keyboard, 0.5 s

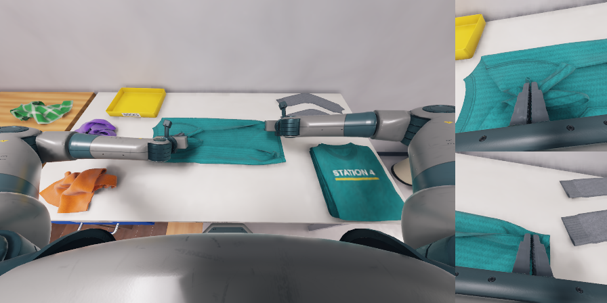R 233 610 557, 0 72 69, 100 0 0, 5. L -233 603 480, 0 65 76, 100 0 0, 4. Base. Head 0 57. Camera 1436, 0 84 54, 100 0 0

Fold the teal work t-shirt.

R> a1 r5 s14 z2 L> r5 s8 z2
